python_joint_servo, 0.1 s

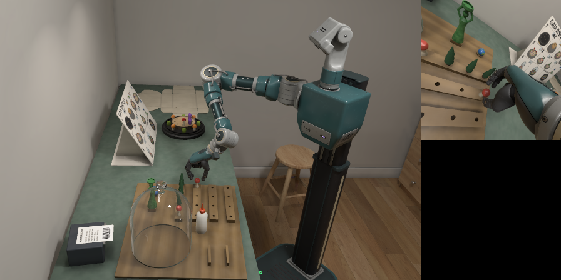R joints 91 61 -120 125 41 -87 127, 446 -270 78, 0 0 -100, 62 -79 0, 33, tips 15 23 124, 24 70 125, 6 71 125, -10 40 65, -21 39 59. Torso joints 715. Base. Camera 1236 729 965, -57 -67 -49, -78 62 6
arm.servo_j([1.594, 1.065, -2.098, 2.183, 0.720, -1.522, 2.217])
arm.gripper.move(0.033)
arm.move_thumb(0.015, 0.023, 0.124)
arm.move_index(0.024, 0.070, 0.125)
arm.move_middle(0.006, 0.071, 0.125)
arm.move_ring(-0.010, 0.040, 0.065)
arm.move_little(-0.021, 0.039, 0.059)
torso.move(0.715)
base.move(0.000, 0.000, 0.000)

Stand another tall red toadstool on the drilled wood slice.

arm.servo_j([1.565, 1.056, -2.104, 2.166, 0.695, -1.507, 2.232])
arm.gripper.move(0.030)
arm.move_thumb(0.015, 0.027, 0.124)
arm.move_index(0.024, 0.068, 0.125)
